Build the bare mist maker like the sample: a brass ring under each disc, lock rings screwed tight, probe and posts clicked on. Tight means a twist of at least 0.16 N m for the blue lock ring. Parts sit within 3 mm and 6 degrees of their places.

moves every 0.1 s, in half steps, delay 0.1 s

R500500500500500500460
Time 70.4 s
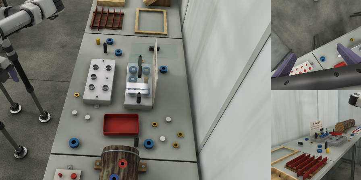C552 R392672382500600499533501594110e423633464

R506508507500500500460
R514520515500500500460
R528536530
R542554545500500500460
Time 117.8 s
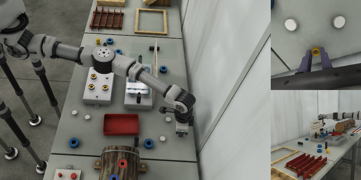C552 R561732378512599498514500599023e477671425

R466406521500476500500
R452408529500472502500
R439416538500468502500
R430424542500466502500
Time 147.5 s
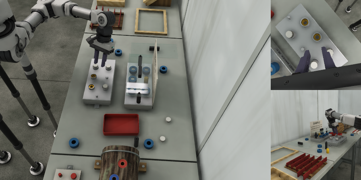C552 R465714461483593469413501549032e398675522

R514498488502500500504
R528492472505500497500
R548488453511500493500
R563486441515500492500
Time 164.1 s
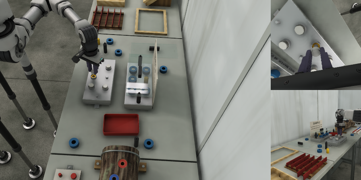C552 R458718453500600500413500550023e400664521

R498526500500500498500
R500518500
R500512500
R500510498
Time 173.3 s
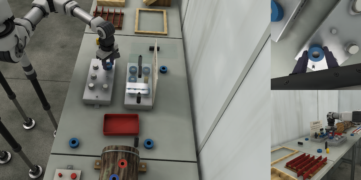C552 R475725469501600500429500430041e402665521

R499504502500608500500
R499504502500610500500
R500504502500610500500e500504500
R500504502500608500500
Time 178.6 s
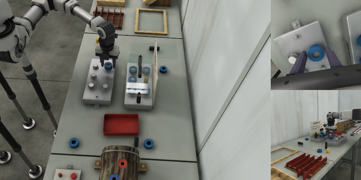C552 R475725469501600500599499483050e402662521

hold
hold
R500500500500500500492
R500500500500516500500
R500500500500546500500e502512500
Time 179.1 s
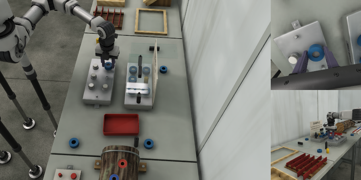C552 R475725469501600500598499481041e402662521

R500500500500576500500
R500500500500600500500
R500500500500610500500
R500500500500614500500
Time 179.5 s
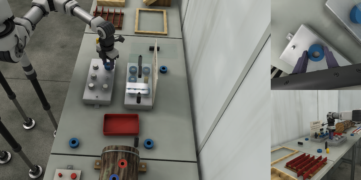C552 R475725469501600500570500428041e402663521

R500500500500614500500
R498500500500614500500
R498500500500614500500e498506500
R499500502500616502500
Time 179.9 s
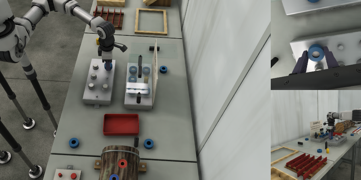C552 R475725469501600500492500400041e402663521

R499500502500616502500
R499500502500614500500
R499500502500614500500
R499500502500614502500e502508500
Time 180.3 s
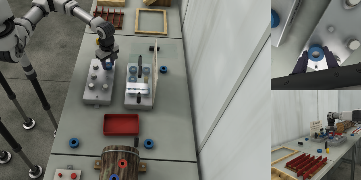C552 R475725469501600500419501441041e402664521

R499500502500614502500
R500500502500614502500
R501500504500614502500
R501500504500614502500
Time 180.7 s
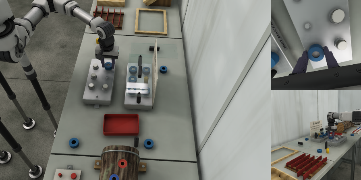C552 R475725469501600500402501522041e402665521

R501500504500614500500
R501500504500614500500
R501500504502614500500
R502500501502614500500e504508499
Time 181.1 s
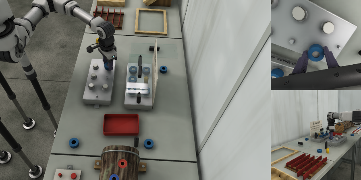C552 R475725469501600499453501588041e402665521

R502500501500614500500
R502500501500614500500
R502500501502590500500
R502500501500544500500
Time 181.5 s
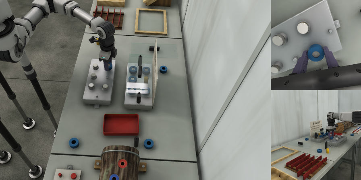C552 R475725469500600500533500594041e402666521

hold
hold
R502500501500500500510
R502500501500500500509
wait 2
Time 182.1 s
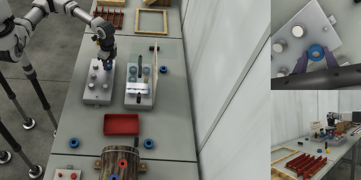C552 R475725469500600500544500590041e402665521

hold
hold
R500500498500494500500
R500500500500468500500
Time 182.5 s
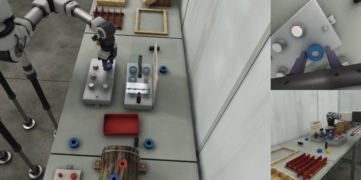C552 R475725469500600500544500590050e402665521

R500500500502438500500
R500500500502414500500
R500500500500398500500
R500500500500392500500e500504500
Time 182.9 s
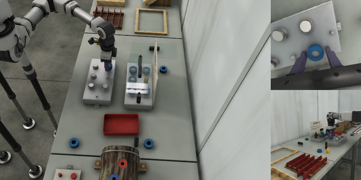C552 R475725469501600500504500600050e402665521

R500500500500390500500
R500500498500390498500
R500500500500390500500
R500500500500390500500e502506500
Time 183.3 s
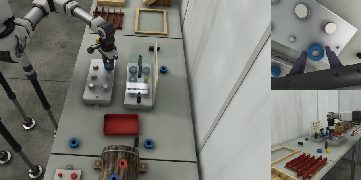C552 R475725469501600500430501571050e402665521

R500500500500390500500
R500500500500390500500
R500502500500390500500
R500500500500390500500
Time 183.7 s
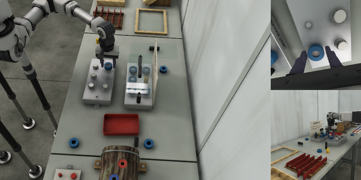C552 R475725469500600500400500497050e402665521

R500500500500390500500
R500500500502390500500
R500500500502390500500
R500500500500390500500e500506500
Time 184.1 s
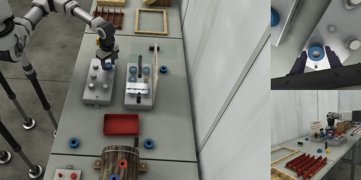C552 R475725469500600500434500425050e402664521

R500500500500390500500
R500500500500390500500
R500500500500390500500
R500500500500390500500
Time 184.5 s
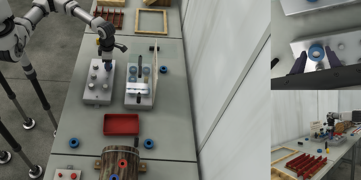C552 R475725469500600500511500401050e402664521

R500500500502390500500
R500500500502390500500e500498500
R500500500500394500500
R500498500500416500500
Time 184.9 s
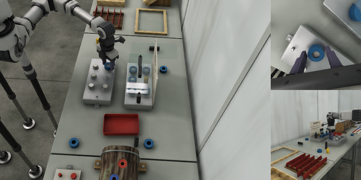C552 R475725469501600500580500440050e402663521

R500498500500442500485
R500500500500470500500
hold
hold
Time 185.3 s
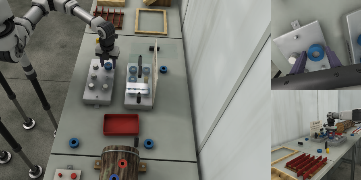C552 R475725469500600500598500482048e402663521

hold
hold
R500500500500506500492
R500500500500532500500
R500500500500562500500
